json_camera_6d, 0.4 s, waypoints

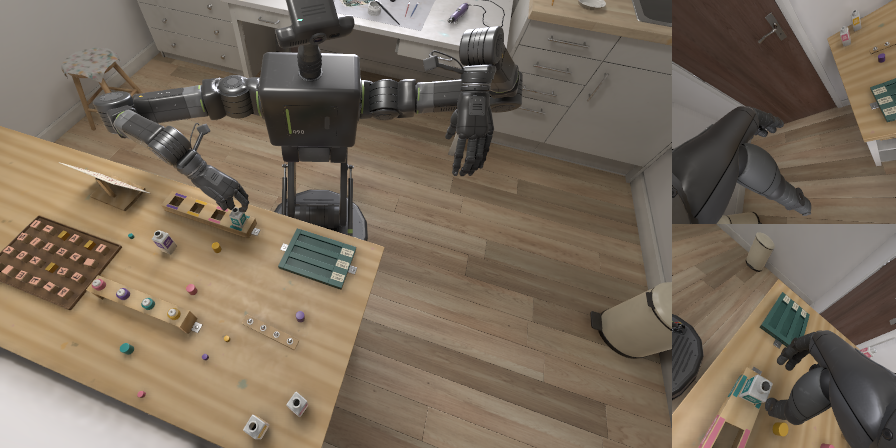R -292 -59 947, -2 55 84, 94 29 -17, 48, tips 16 15 125, 24 78 126, 7 78 126, -10 41 62, -22 40 55. L 278 -170 795, -3 55 84, 0 -84 55, 96, tips 15 12 123, 21 -106 124, 4 -106 125, -13 -107 122, -28 -104 102. Base. Camera 901, 2 -55 -84
{"right": {"position": [-0.292, -0.059, 0.947], "rotation": [0.338, -0.784, 0.520, 0.941, 0.294, -0.168], "gripper": 0.048, "thumb": [0.016, 0.015, 0.125], "index": [0.024, 0.078, 0.126], "middle": [0.007, 0.078, 0.126], "ring": [-0.010, 0.041, 0.062], "little": [-0.022, 0.040, 0.055]}, "left": {"position": [0.278, -0.170, 0.795], "rotation": [-1.000, -0.014, -0.021, 0.000, -0.836, 0.548], "gripper": 0.096, "thumb": [0.015, 0.012, 0.123], "index": [0.021, -0.106, 0.124], "middle": [0.004, -0.106, 0.125], "ring": [-0.013, -0.107, 0.122], "little": [-0.028, -0.104, 0.102]}, "base": [0.000, 0.000, 0.000]}

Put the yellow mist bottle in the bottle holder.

{"right": {"position": [-0.292, -0.061, 0.943], "rotation": [0.338, -0.785, 0.519, 0.941, 0.294, -0.168], "gripper": 0.048, "thumb": [0.015, 0.016, 0.125], "index": [0.024, 0.078, 0.126], "middle": [0.007, 0.078, 0.126], "ring": [-0.010, 0.041, 0.064], "little": [-0.021, 0.039, 0.060]}, "left": {"position": [0.278, -0.170, 0.795], "rotation": [-1.000, -0.014, -0.021, 0.000, -0.836, 0.549], "gripper": 0.096, "thumb": [0.015, 0.012, 0.123], "index": [0.021, -0.106, 0.124], "middle": [0.004, -0.106, 0.125], "ring": [-0.013, -0.107, 0.122], "little": [-0.028, -0.104, 0.102]}, "base": [0.000, 0.000, 0.000]}
